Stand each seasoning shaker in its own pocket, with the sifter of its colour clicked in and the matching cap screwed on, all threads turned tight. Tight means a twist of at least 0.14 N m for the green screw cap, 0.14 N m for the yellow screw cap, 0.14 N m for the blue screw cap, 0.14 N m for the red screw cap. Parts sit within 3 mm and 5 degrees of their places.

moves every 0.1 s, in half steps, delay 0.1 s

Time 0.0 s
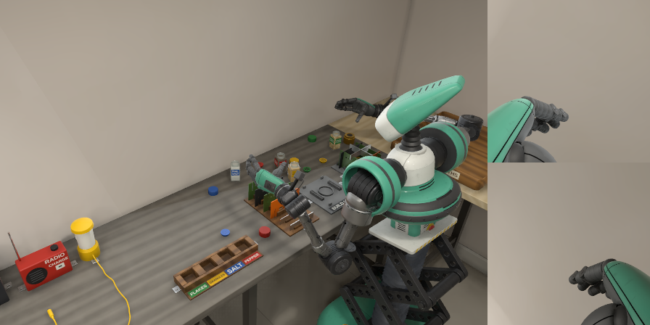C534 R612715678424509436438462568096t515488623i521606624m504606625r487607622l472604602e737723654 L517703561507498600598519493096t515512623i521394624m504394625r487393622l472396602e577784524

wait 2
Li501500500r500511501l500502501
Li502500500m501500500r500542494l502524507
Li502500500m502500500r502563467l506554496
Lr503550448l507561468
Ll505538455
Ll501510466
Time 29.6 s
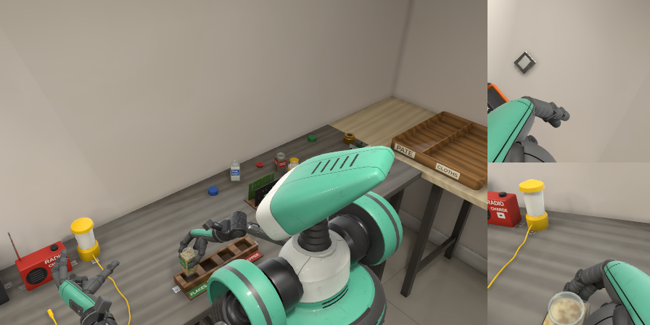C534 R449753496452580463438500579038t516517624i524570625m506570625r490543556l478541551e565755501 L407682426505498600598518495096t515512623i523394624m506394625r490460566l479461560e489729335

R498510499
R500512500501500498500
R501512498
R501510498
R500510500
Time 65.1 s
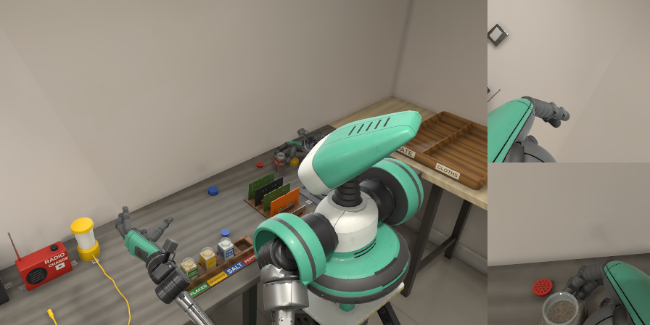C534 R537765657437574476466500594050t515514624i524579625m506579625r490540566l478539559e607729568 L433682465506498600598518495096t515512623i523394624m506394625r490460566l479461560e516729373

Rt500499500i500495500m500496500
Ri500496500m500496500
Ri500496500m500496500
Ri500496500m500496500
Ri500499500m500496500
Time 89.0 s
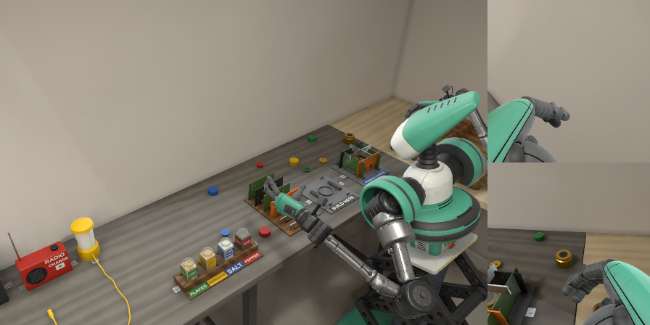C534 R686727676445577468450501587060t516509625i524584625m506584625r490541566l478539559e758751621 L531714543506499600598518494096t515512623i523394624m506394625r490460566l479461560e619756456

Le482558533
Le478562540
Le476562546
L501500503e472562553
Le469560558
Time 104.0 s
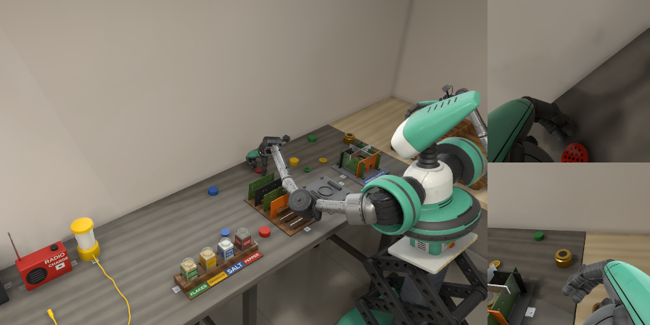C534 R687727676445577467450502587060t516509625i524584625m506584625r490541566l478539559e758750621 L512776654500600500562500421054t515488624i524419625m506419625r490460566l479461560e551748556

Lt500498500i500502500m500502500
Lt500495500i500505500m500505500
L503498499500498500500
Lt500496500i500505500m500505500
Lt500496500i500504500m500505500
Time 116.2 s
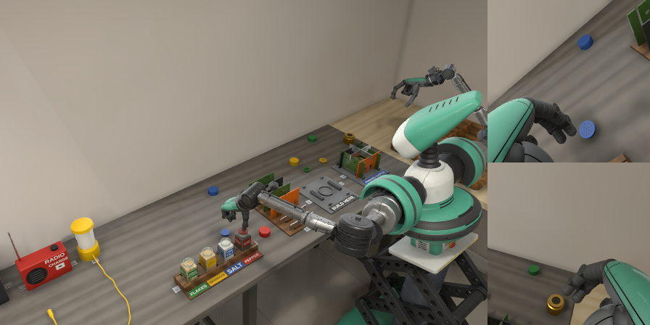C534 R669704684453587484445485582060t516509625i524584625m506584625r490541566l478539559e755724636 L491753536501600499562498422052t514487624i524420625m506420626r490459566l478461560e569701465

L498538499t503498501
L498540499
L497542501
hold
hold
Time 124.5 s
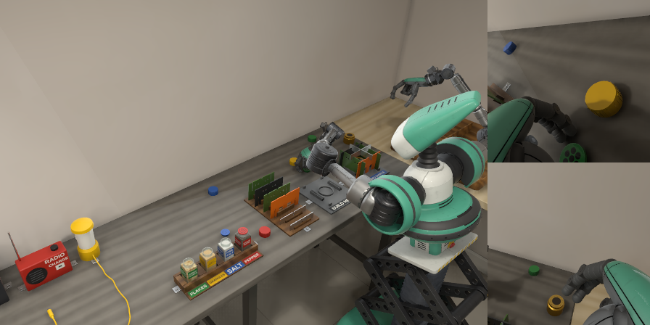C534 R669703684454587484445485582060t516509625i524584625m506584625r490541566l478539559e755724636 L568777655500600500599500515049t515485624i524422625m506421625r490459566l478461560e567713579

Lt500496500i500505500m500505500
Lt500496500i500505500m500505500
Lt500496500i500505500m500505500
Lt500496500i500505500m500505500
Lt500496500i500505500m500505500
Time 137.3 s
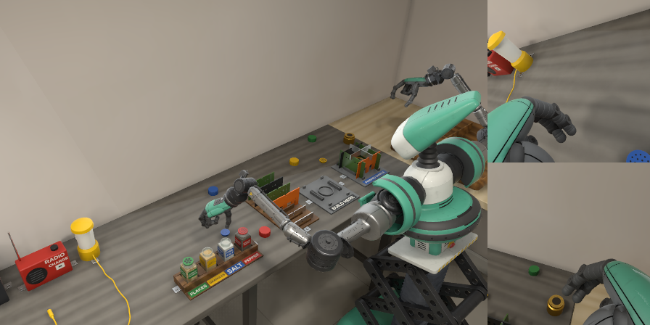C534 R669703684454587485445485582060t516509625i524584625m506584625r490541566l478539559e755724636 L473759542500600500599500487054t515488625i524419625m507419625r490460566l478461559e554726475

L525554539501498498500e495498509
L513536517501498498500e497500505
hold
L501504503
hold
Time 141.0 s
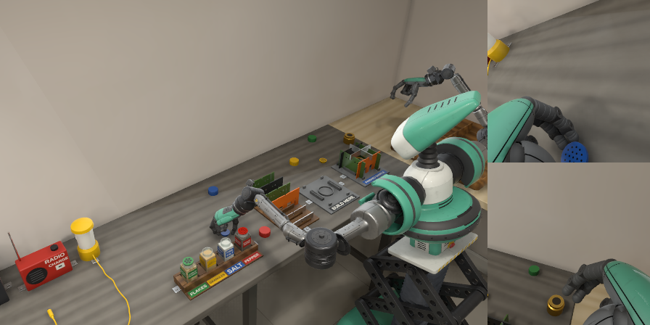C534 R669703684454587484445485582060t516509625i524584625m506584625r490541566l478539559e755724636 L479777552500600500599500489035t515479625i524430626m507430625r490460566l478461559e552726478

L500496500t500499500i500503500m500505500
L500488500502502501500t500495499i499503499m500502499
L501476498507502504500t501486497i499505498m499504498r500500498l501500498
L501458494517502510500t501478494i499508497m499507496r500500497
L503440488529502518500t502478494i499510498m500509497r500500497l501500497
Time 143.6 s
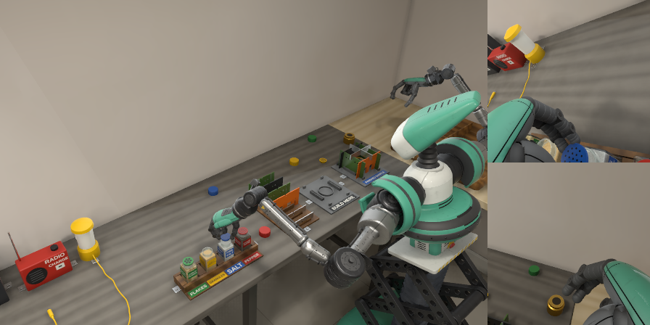C534 R669703684454587484445485582060t516509625i524584625m506584625r490541566l478539559e755724636 L480750518500600500598500479027t515475624i524434625m506433625r490458556l478458551e567731463

L500512500
L500510500
L500512500
L500512500
L500512500
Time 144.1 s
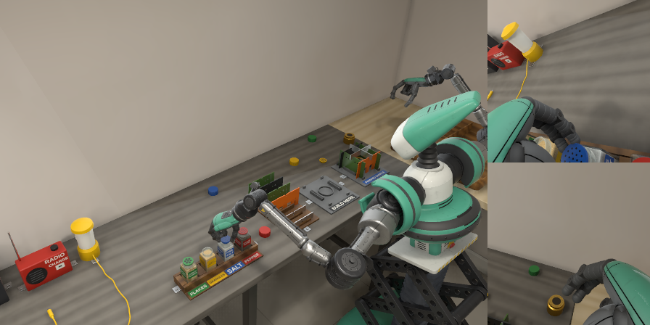C534 R669703684454587484445485582060t516509625i524584625m506584625r490541566l478539559e755724636 L480754518500600500598500479027t515475624i524434625m506433625r490458556l478458551e568731462

L500512500
L500512500
L500500500
hold
hold
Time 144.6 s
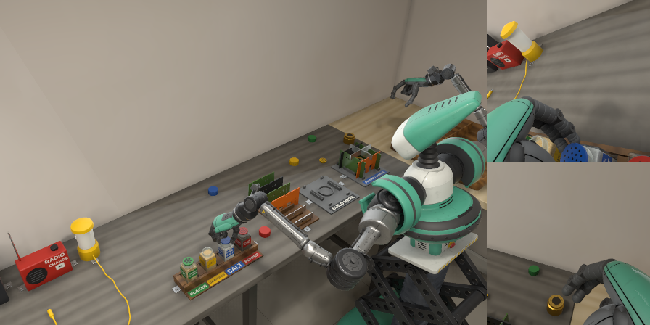C534 R669703684453587484445485582060t516509625i524584625m506584625r490541566l478539559e755724636 L480754518500600500598500479027t515475624i524434625m506433625r490458556l478458551e568731462

hold
hold
hold
L500502500500498500500t502482496m500509497r500499500
Lt501492499i499505499m500504499
Lt500501500i500499500m500499500r500501500
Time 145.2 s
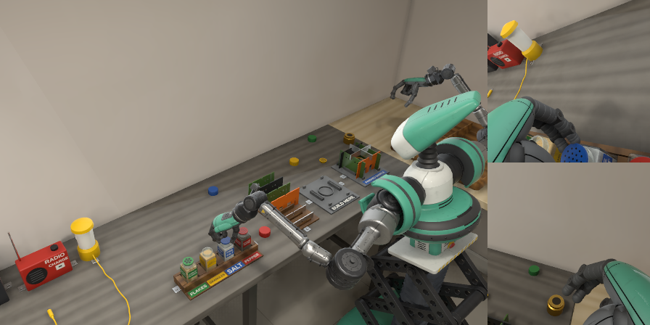C534 R669703684454587484445485582060t516509625i524584625m506584625r490541566l478539559e755724636 L480754518500600500598500480028t515476624i524434625m506433625r490457556l478458551e568731462

Lr500501500
Lt500501500i500498500m500498500
Lt500501500i500498500m500498500
Lt500503500i500496500m500496500
L500496500t500509500i500490500m500489500r500501502l500502503
L500488500i500490500m500489500r500501506l501503505
L498478499m500493500r500501505l500501503
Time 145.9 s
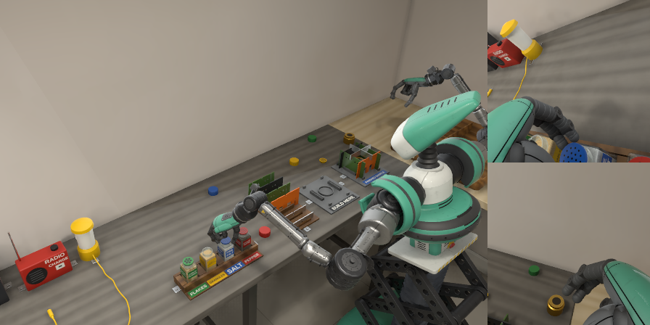C534 R669703684454587484445485582060t516509625i524584625m506584625r490541566l478539559e755724636 L480754518500600500598500480044t515483624i524425626m506424625r490459557l478459552e568731462

L493470500t500502500i499497500l501501505
L485468502r500500502
L472480507500502500500r500500502l501501504
L465496507r500500502
L470508507r500500502
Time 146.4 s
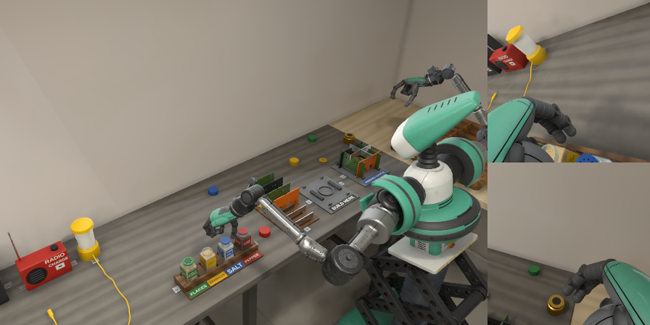C534 R669703684454587484445485582060t516509625i524584625m506584625r490541566l478539559e755724636 L476748519500600500598500479052t515487624i523420626m506420625r490460563l479461559e563728466

L481512505r500500502
Lr500500502
hold
hold
L500504500
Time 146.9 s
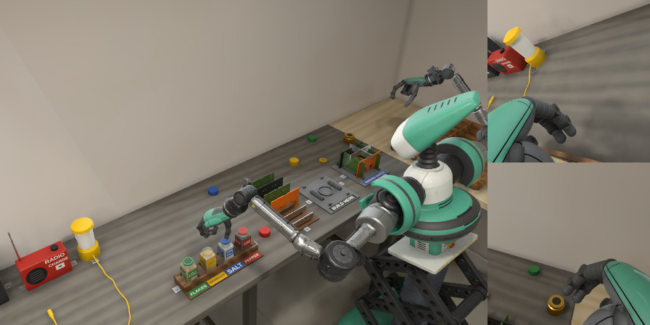C534 R669703684454587484445485582060t516509625i524584625m506584625r490541566l478539559e755724636 L472750519500600500598500479052t515487624i523420626m506420625r490460566l479461560e562728467

L500510500
L500514500
L500514500
L501514498
L499520497
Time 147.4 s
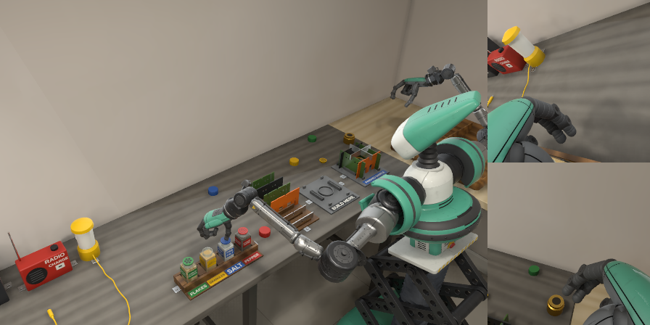C534 R669703684453587484445485582060t516509625i524584625m506584625r490541566l478539559e755724636 L472752520500600500598500479052t514487624i523420626m506420625r490460566l479461560e562728467

L498526499t501500500
L497530498
L497532498
Lt502500501
Lt503500501
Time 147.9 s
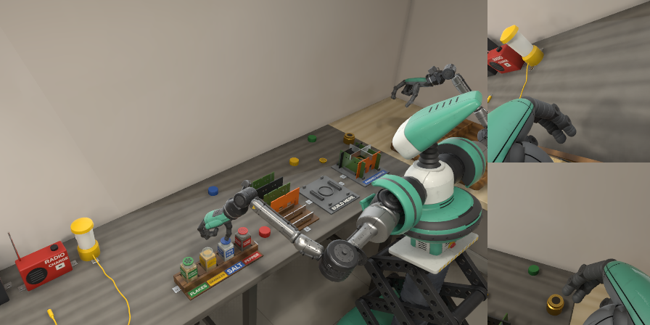C534 R670704684453587484445485582060t516509625i524584625m506584625r490541566l478539559e755724636 L473752520501600501598499479052t513486623i523420626m506420625r490460566l479461560e562727467

hold
hold
L495508497499500502500t504502502i500499500m500499500
L498506499
L505490508503502507500t504503501
L520472522506504509500
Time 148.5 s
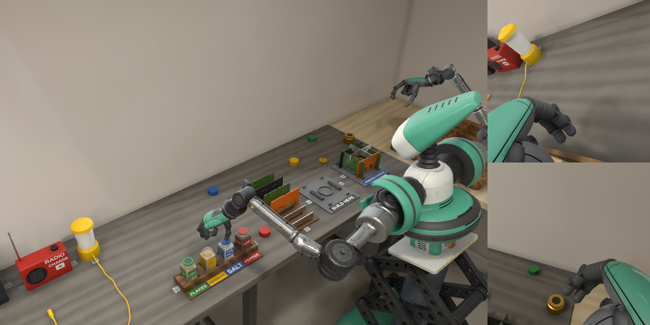C534 R669703684454587484445485582060t516509625i524584625m506584625r490541566l478539559e755724636 L472752520502600500598498479053t514487625i523419626m506419625r490460566l479461560e562727467

L538460545513512513500t501500500
L554464564519518514500t498499500
L567478581522522514500t498499499e528520477
L574492593526524511500e525520482
L576500598528528508500e522520490
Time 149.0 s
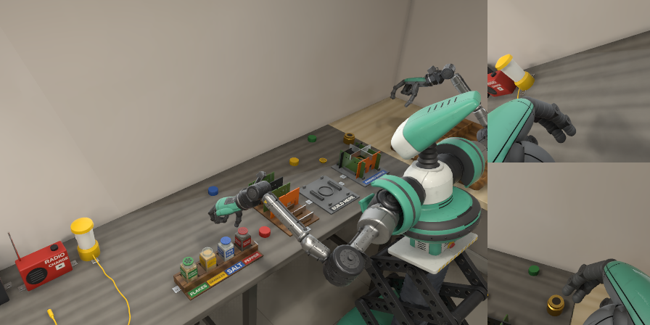C534 R669703684454587484445485582060t516509625i524584625m506584625r490541566l478539559e755724636 L485745535492599515593512466054t516488625i523419626m506419625r490460566l479461560e568731462

L576502601526528504500t499500500e514514492
L576500601525528501500e503506499
L576504601523528498500e498504503
L575506603519530495500e483498513
L574502604516530493500e472490518
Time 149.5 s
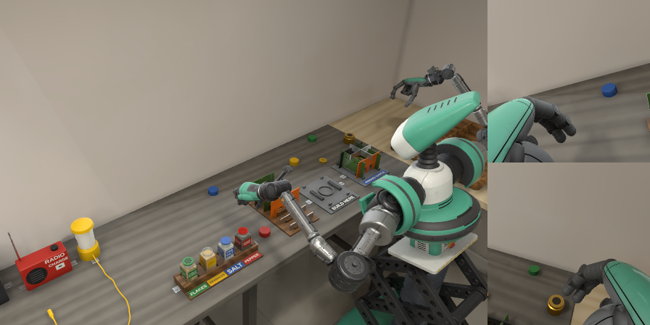C534 R669703684454587484445485582060t516509625i524584625m506584625r490541566l478539559e755724636 L503745559496593535584523450054t515488624i523419626m506419625r490460566l479461560e569733462

L575508603510528492500e463486526
L573504606509528494500e456484537
L575504607505528496500
L576504606502528497500
L577506604499528497500
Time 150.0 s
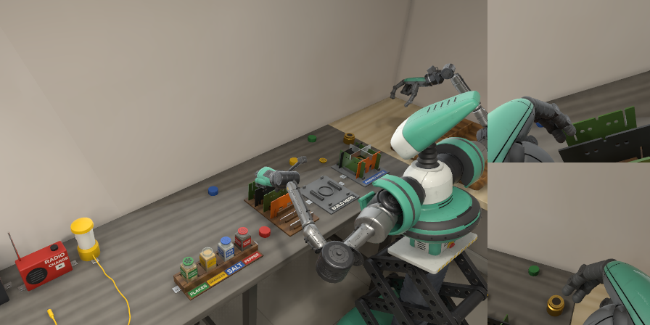C534 R669703684454587485445485582060t516509625i524584625m506584625r490541566l478539559e755724636 L526746589512590543568524431054t515487624i523419626m506419625r490460566l479461560e556727472

L576504606501528498500
L575502607502528501500
L576502606503526502500
L576502606501526506500e455464597
L578504607500524507500e462462608
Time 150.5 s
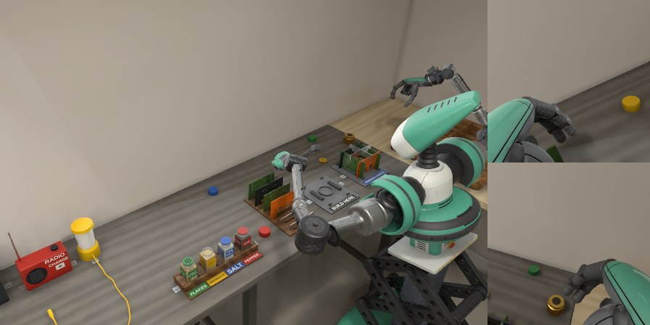C534 R669703684454587485445485582060t516509625i524584625m506584625r490541566l478539559e755724636 L544747613521590539551524417054t515487624i523419626m506419625r490460566l479461560e545720489

L578504607498524511500e470464618
L579508605497524512500e481464622
L578508607493526515500
L580510606491526518500
L580520606487524520500
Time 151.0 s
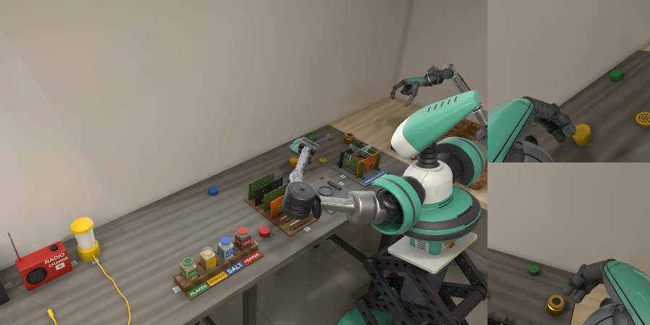C534 R668703684454587485445485582060t516509625i524584625m506584625r490541566l478539559e755724636 L565749640521593531529524407054t515487624i523419626m506419625r490460566l479461560e539710519

L578526607486524522500e532478642
L574538602482526522500e546484639
L569550594480526521500e556500631
L559558579478524520500e561512618
L547564562481522516500e557522594
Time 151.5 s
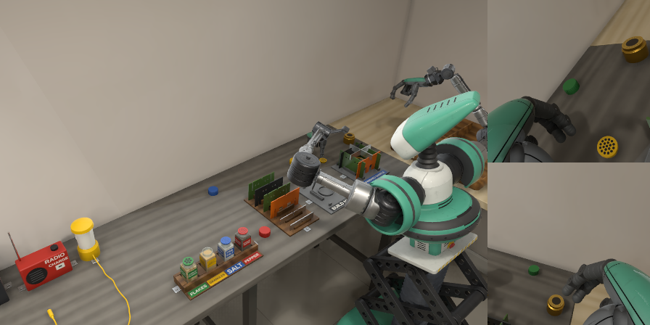C534 R669703684454587484445485582060t516509625i524584625m506584625r490541566l478539559e755724636 L586760667508599511500511401054t515487624i523419626m506419625r490460566l479461560e552707561

L529558541485516512500
L512544522490510508500
L502522508494506506500
L499506502
L500498500502500501500
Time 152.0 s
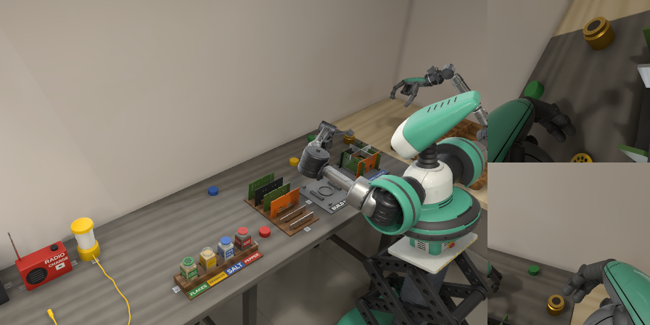C534 R669703684454587484445485582060t516509625i524584625m506584625r490541566l478539559e755724636 L591771674500600499488499401054t515487624i523419626m506419625r490460566l479461560e559712571

hold
hold
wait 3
L498500499
hold
hold
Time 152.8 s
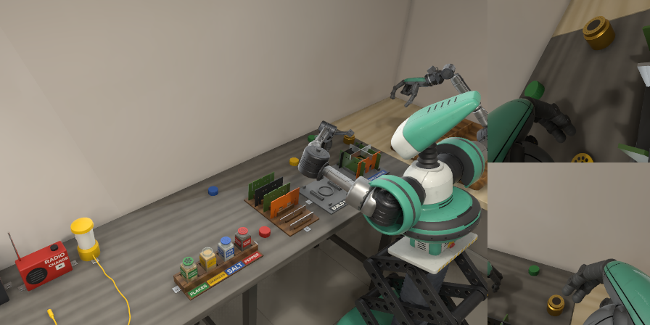C534 R669703684454587484445485582060t516509625i524584625m506584625r490541566l478539559e755724636 L591771674500600500489500401054t515487624i523419626m506419625r490460566l479461560e558712571

hold
hold
L498502496
L495506497
L495508497
L495506497
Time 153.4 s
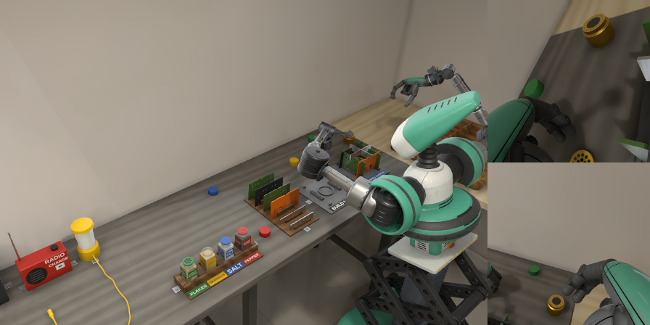C534 R669703684454587484445485582060t516509625i524584625m506584625r490541566l478539559e755724636 L590772673500600500489500401054t515487624i523419626m506419625r490460566l479461560e558712571

L495504497
L497506498
L498508499
L500510500
L500512500
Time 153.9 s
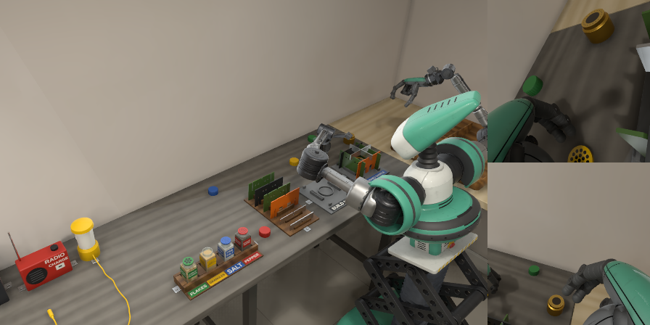C534 R669703684454587484445485582060t516509625i524584625m506584625r490541566l478539559e755724636 L590774673500600500489500401054t515487624i523419626m506419625r490460566l479461560e557713570

L500512500
L500512500
L500512500
L501512498
L499510497
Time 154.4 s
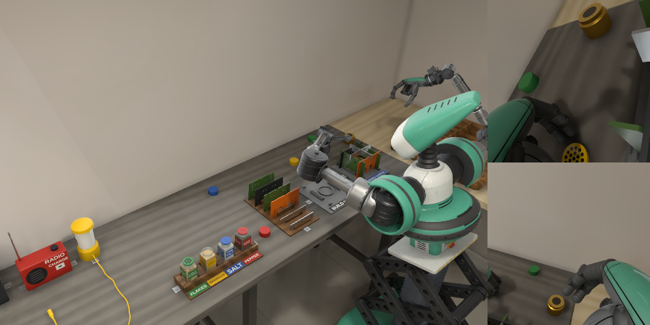C534 R669703684454587484445485582060t516509625i524584625m506584625r490541566l478539559e755724636 L590777673500600500489500401054t515487624i523419626m506419625r490460566l479461560e557715571

L498510499
L500500500
hold
hold
hold
